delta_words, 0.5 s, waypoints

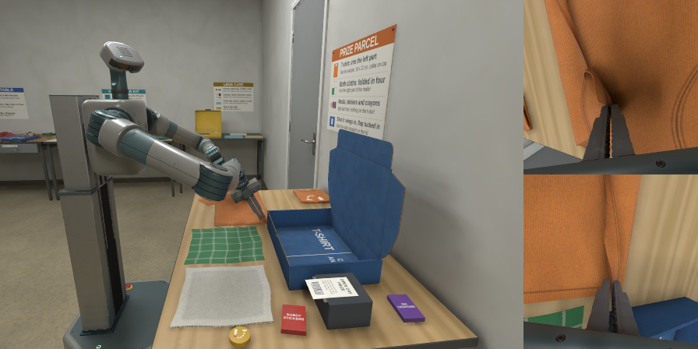R 4 513 1194, 49 87 7, 86 -50 12, 5. L -120 513 1491, 49 87 7, -86 50 -12, 4. Base. Camera 1302, 0 26 97, 100 -1 0

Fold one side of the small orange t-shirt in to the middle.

R right 0 open 2 L right 1 down 1 tipaway 0 open 2 B500500500
